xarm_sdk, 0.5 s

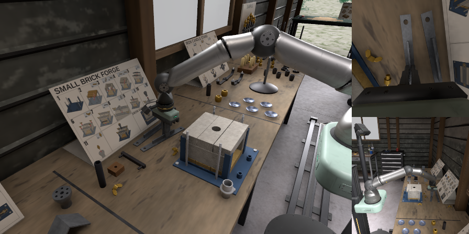R 679 224 21, 0 0 -100, 97 -24 0, 4. Base. Camera 246 837 556, 45 -72 -52, -85 -53 0
arm.set_servo_cartesian([678.7, 224.2, 21.5, 180.0, 0.2, 76.1])
arm.set_gripper_position(34)
base.move(0.0, 0.0, 0.0)

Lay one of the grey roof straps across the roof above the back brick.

arm.set_servo_cartesian([678.7, 223.9, 60.7, 179.9, 0.2, 76.1])
arm.set_gripper_position(0)
